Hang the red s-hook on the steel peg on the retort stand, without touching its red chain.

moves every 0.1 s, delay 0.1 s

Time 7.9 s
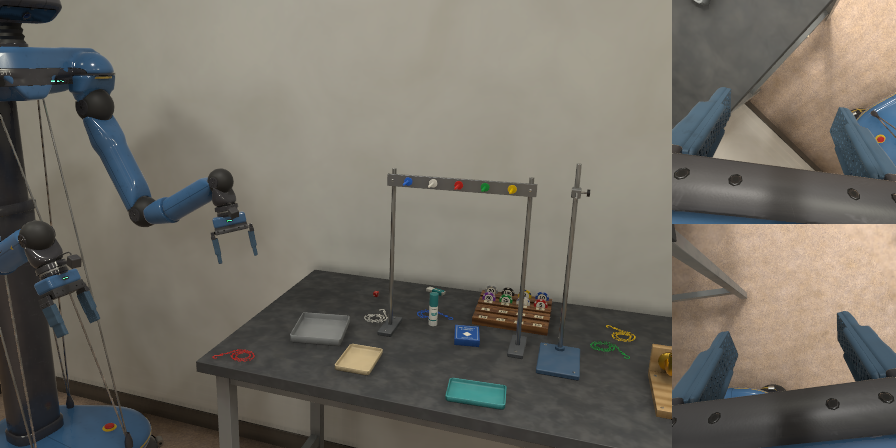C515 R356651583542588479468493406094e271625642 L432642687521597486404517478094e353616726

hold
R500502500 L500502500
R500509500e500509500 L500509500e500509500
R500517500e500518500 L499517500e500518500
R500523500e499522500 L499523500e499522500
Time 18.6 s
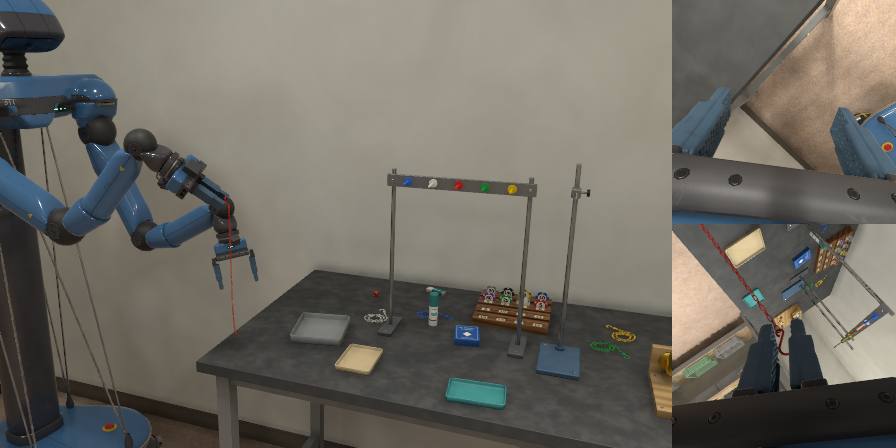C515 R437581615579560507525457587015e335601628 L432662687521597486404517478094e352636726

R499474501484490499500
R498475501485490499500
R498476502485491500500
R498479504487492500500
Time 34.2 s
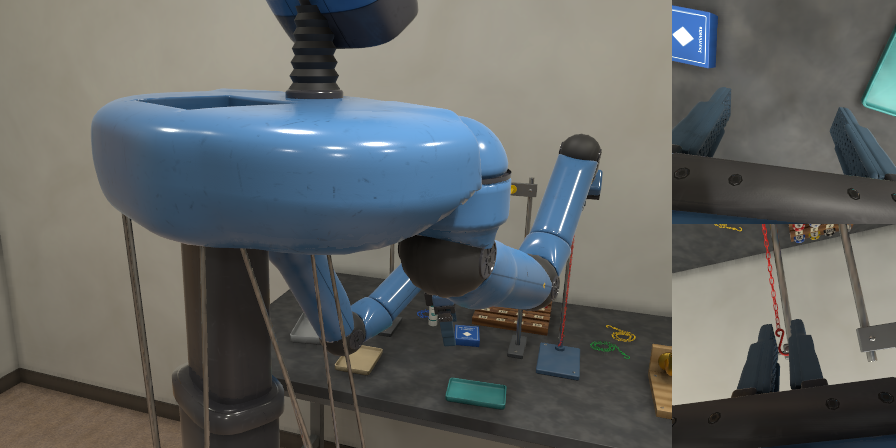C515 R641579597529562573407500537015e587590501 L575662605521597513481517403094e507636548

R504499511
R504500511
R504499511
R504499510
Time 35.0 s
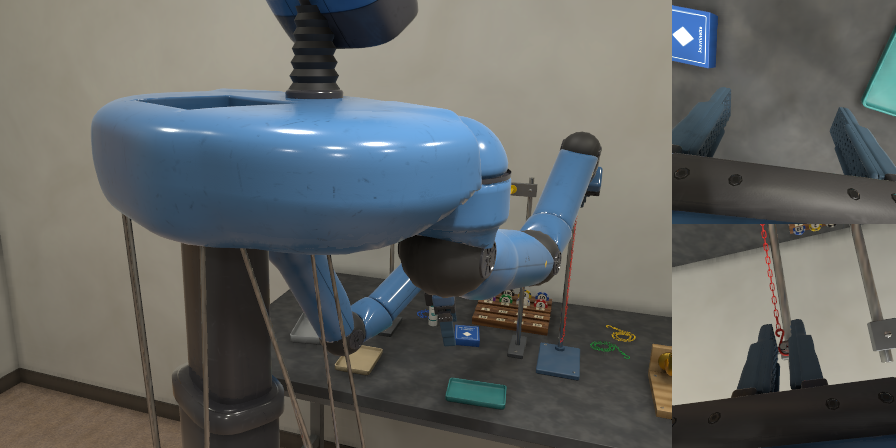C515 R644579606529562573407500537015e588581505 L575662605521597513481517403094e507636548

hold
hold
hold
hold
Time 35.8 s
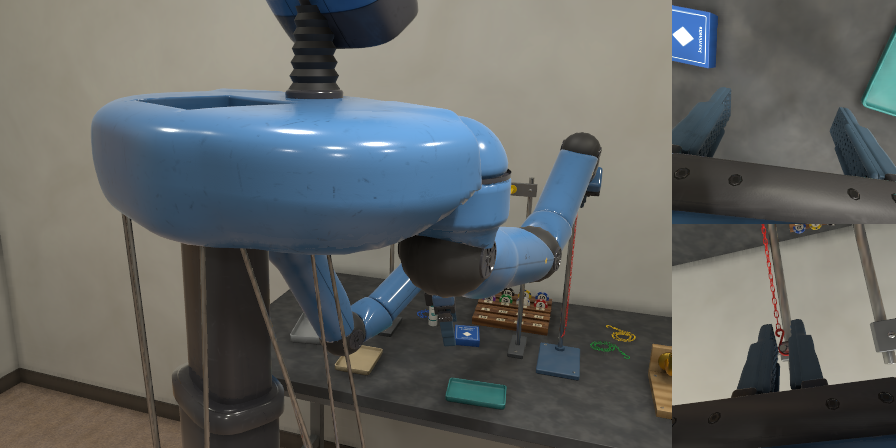C515 R645580607529562573407500537015e588579505 L575662605521597513481517403094e507636548

hold
hold
hold
hold
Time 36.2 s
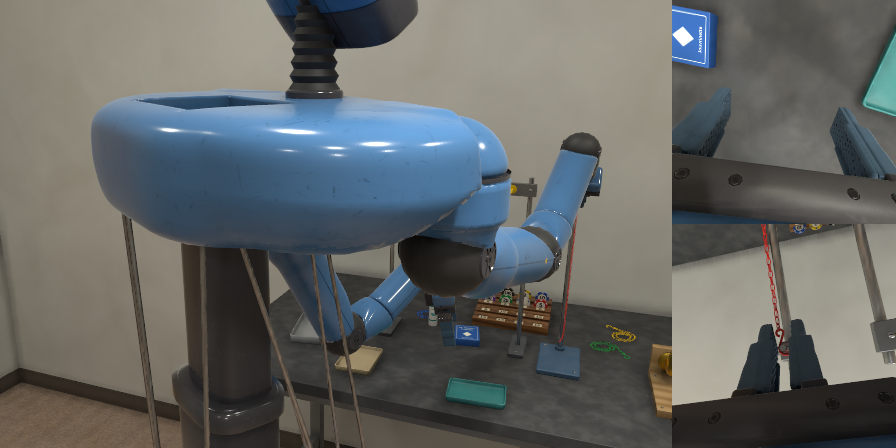C515 R645580607529562573407500537015e588579505 L575662605521597513481517403094e507636548

hold
hold
R499499500500499499540
hold
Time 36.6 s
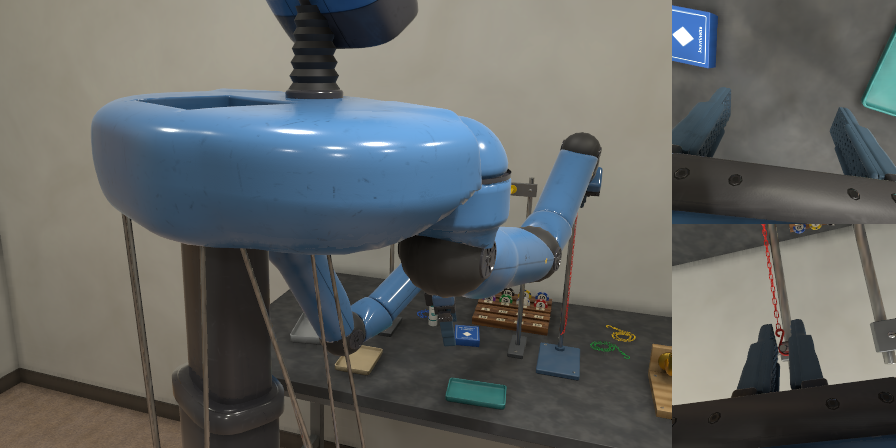C515 R645580607529562573407500537015e588579505 L575662605521597513481517403094e507636548

R500500500500500500500
hold
hold
hold
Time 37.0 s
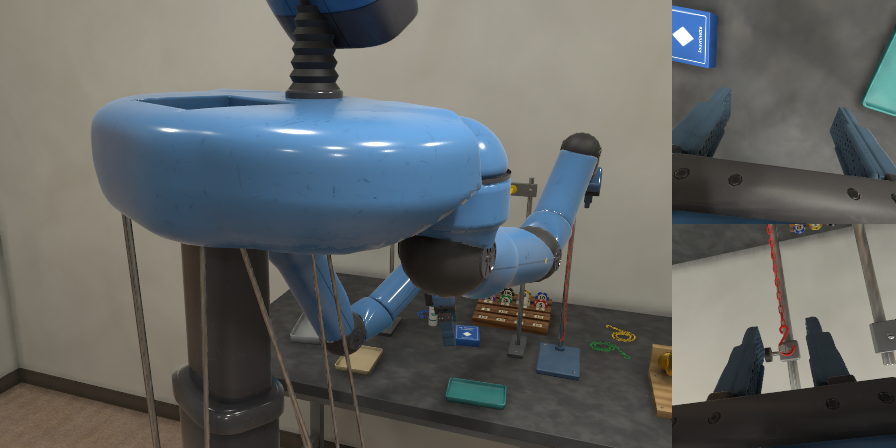C515 R645580608529562573407500536048e588579505 L575662605521597513481517403094e507636548

hold
R498499494
R495499487
R492499480
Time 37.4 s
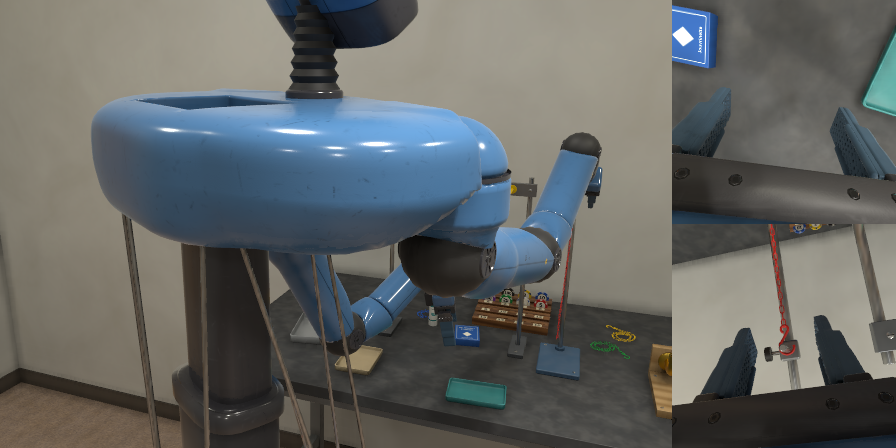C515 R644580607529562573407500536055e588581505 L575662605521597513481517403094e507636548

R489497475
R487496470
R486495466
R486494465
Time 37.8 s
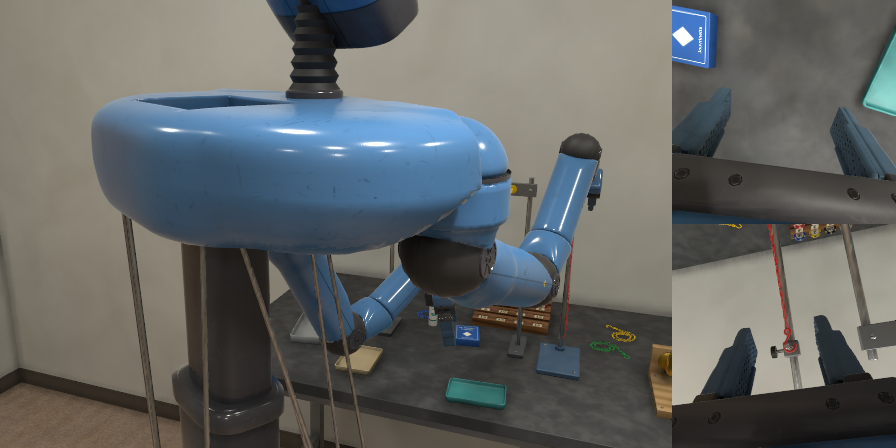C515 R640579596529561573407500537055e587591501 L575662605521597513481517403094e507636548

R487493466
R488494470
R490494475
R493496484
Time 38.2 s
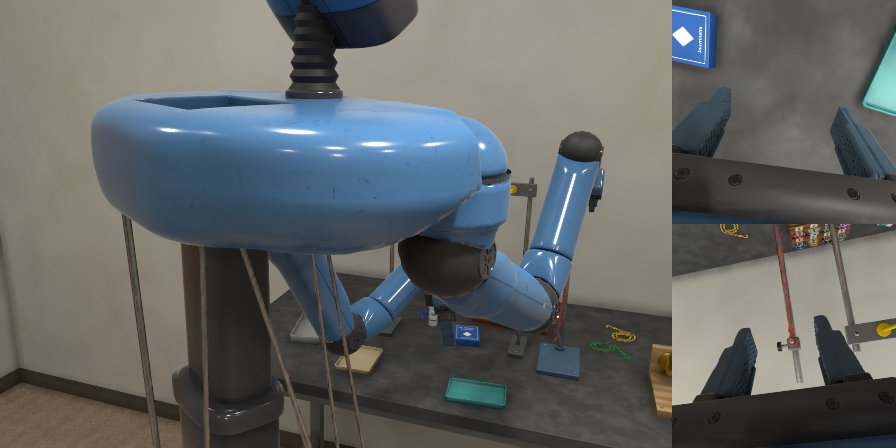C515 R635576581529561573407500537055e586600496 L575662605521597513481517403094e507636548

R497498493
hold
hold
hold
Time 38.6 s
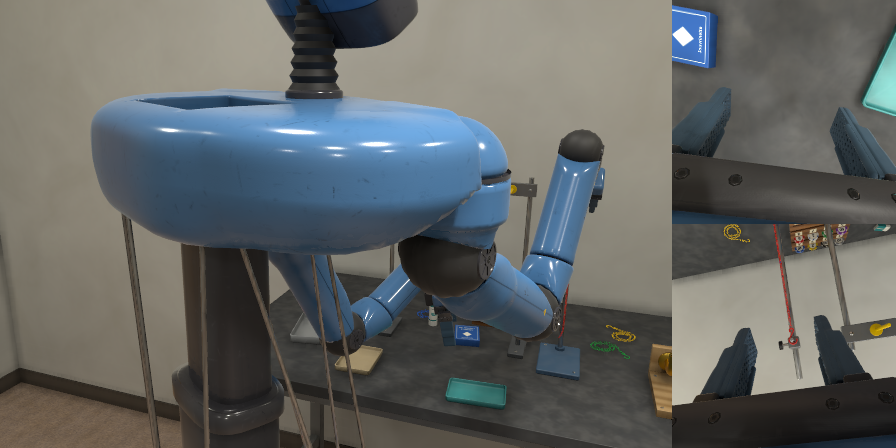C515 R633575577529562573407500536055e586602495 L575662605521597513481517403094e507636548

hold
hold
hold
hold
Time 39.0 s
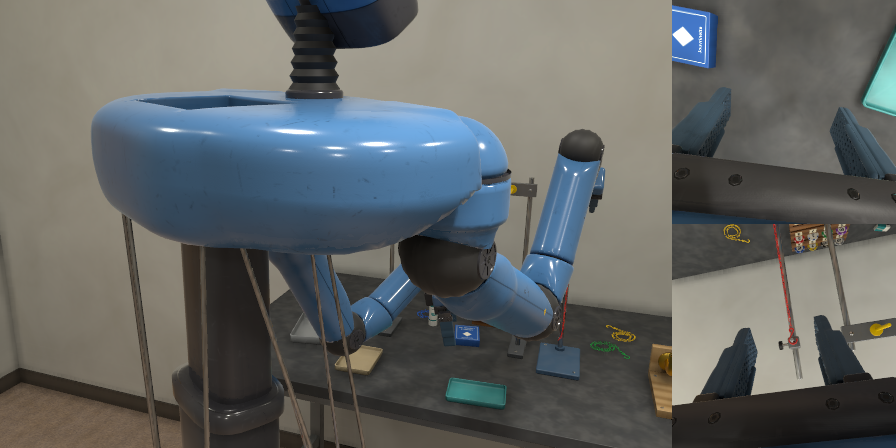C515 R633575577529562573407500536055e586602495 L575662605521597513481517403094e507636548

hold
hold
hold
hold
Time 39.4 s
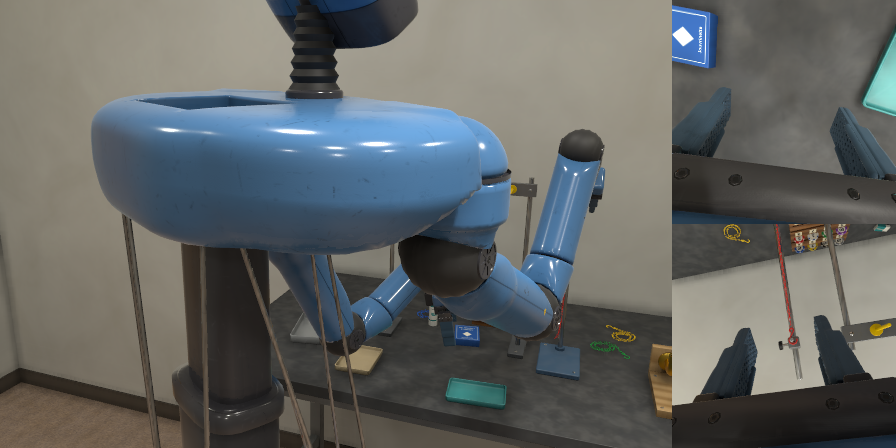C515 R633575577529562573407500536055e586602495 L575662605521597513481517403094e507636548

hold
hold
hold
hold
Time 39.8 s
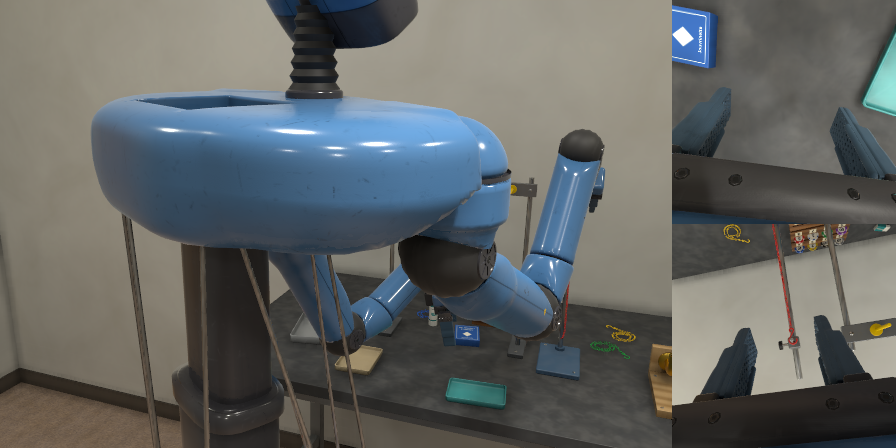C515 R633575577529562573407500536055e586602495 L575662605521597513481517403094e507636548

hold
hold
hold
hold
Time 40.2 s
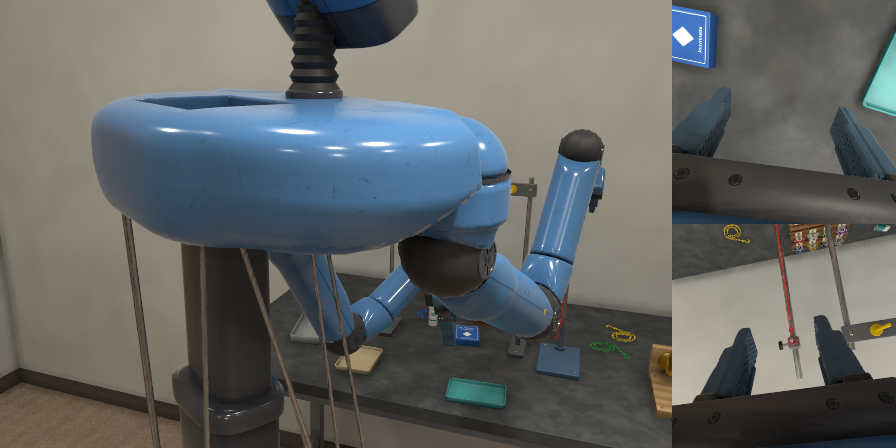C515 R633575577529562573407500536055e586602495 L575662605521597513481517403094e507636548

hold
hold
hold
hold
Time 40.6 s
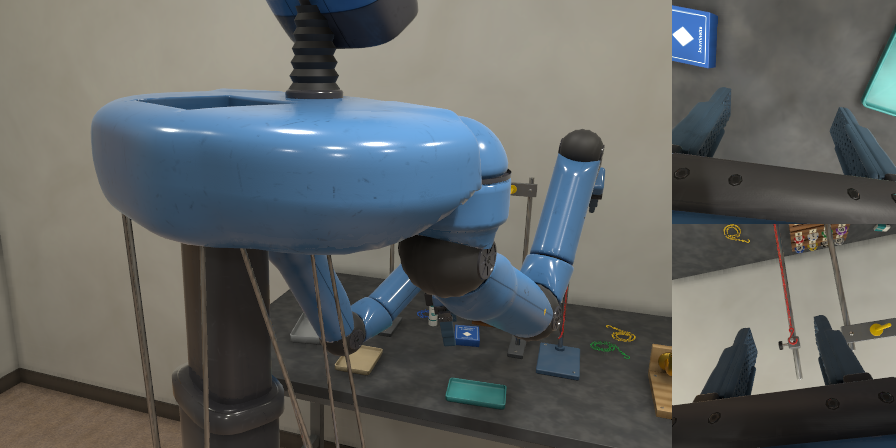C515 R633575577529562573407500536055e586602495 L575662605521597513481517403094e507636548

hold
hold
hold
hold
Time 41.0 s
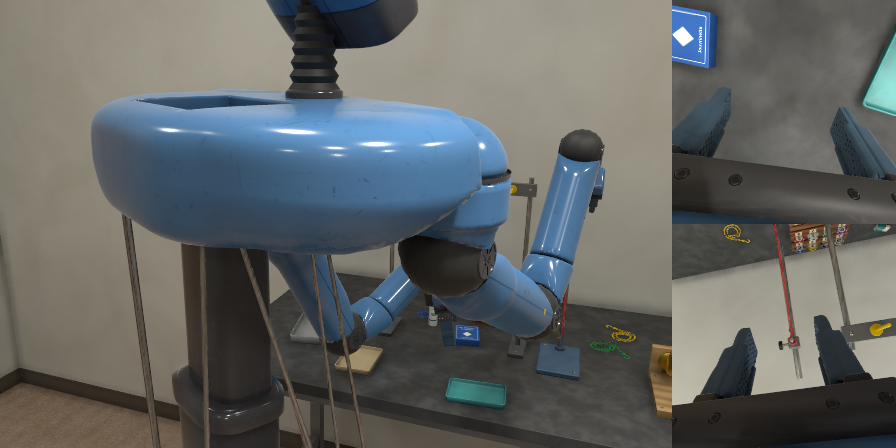C515 R633575577529562573407500536055e586602495 L575662605521597513481517403094e507636548

hold
hold
hold
hold
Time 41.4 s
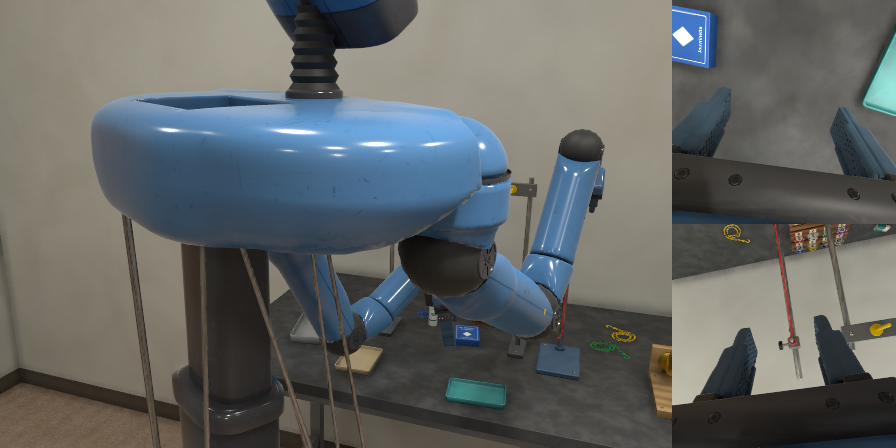C515 R633575577529562573407500536055e586602495 L575662605521597513481517403094e507636548

hold
hold
hold
hold
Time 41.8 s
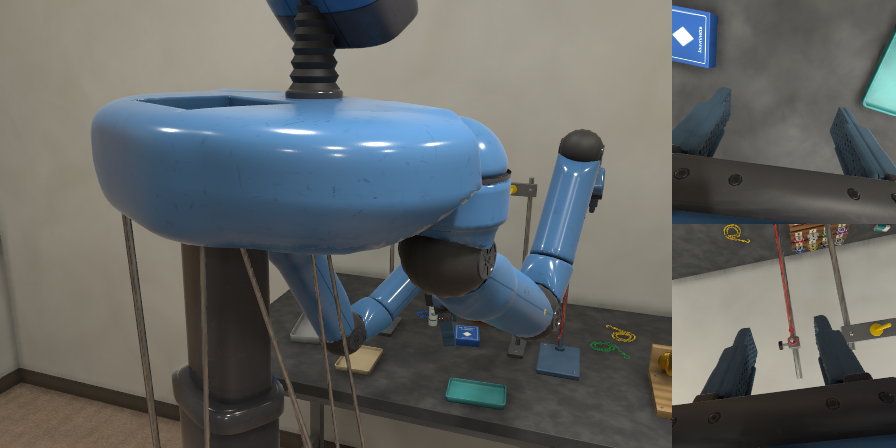C515 R633575577529562573407500536055e586602495 L575662605521597513481517403094e507636548

done
